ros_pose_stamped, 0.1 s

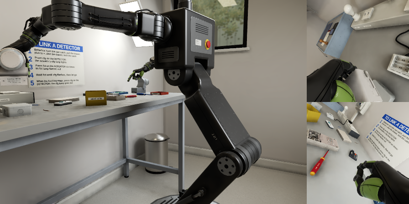R 583 -227 946, 13 25 -96, 44 85 29, 0, tips 33 78 94, 28 110 122, 6 40 64, -10 37 59, -22 37 54. L 424 600 1004, -21 6 -98, -33 -95 1, 75, tips 15 -3 125, 22 -93 126, 4 -93 126, -12 -93 122, -28 -93 108. Base. Camera -536 892 988, 64 -76 -12, -76 -65 -1
right_pose: {position: {x: 0.5835, y: -0.2270, z: 0.9456}, orientation: {x: 0.235, y: 0.961, z: 0.141, w: 0.035}}
right_gripper: {position: 0.0000}
right_thumb: {thumb_x: 0.0330, thumb_y: 0.0781, thumb_z: 0.0940}
right_index: {index_x: 0.0285, index_y: 0.1098, index_z: 0.1216}
right_middle: {middle_x: 0.0057, middle_y: 0.0402, middle_z: 0.0638}
right_ring: {ring_x: -0.0102, ring_y: 0.0374, ring_z: 0.0588}
right_little: {little_x: -0.0222, little_y: 0.0373, little_z: 0.0544}
left_pose: {position: {x: 0.4240, y: 0.6001, z: 1.0044}, orientation: {x: -0.980, y: 0.165, z: 0.110, w: 0.012}}
left_gripper: {position: 0.0752}
left_thumb: {thumb_x: 0.0154, thumb_y: -0.0031, thumb_z: 0.1249}
left_index: {index_x: 0.0216, index_y: -0.0935, index_z: 0.1263}
left_middle: {middle_x: 0.0041, middle_y: -0.0930, middle_z: 0.1261}
left_ring: {ring_x: -0.0122, ring_y: -0.0928, ring_z: 0.1216}
left_little: {little_x: -0.0275, little_y: -0.0930, little_z: 0.1078}
base: {forward: 0.0000, left: 0.0000, turn_left: 0.000}

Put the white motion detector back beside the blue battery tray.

right_pose: {position: {x: 0.5835, y: -0.2275, z: 0.9454}, orientation: {x: 0.235, y: 0.961, z: 0.141, w: 0.035}}
right_thumb: {thumb_x: 0.0330, thumb_y: 0.0783, thumb_z: 0.0938}
right_index: {index_x: 0.0285, index_y: 0.1098, index_z: 0.1217}
right_middle: {middle_x: 0.0057, middle_y: 0.0398, middle_z: 0.0638}
right_ring: {ring_x: -0.0102, ring_y: 0.0375, ring_z: 0.0588}
right_little: {little_x: -0.0220, little_y: 0.0375, little_z: 0.0542}
left_pose: {position: {x: 0.4222, y: 0.6086, z: 1.0062}, orientation: {x: -0.981, y: 0.155, z: 0.115, w: 0.015}}
left_gripper: {position: 0.0607}
left_thumb: {thumb_x: 0.0151, thumb_y: -0.0472, thumb_z: 0.1179}
left_index: {index_x: 0.0214, index_y: -0.0734, index_z: 0.1272}
left_middle: {middle_x: 0.0042, middle_y: -0.0781, middle_z: 0.1252}
left_ring: {ring_x: -0.0118, ring_y: -0.0849, ring_z: 0.1216}
left_little: {little_x: -0.0305, little_y: -0.0969, little_z: 0.1069}
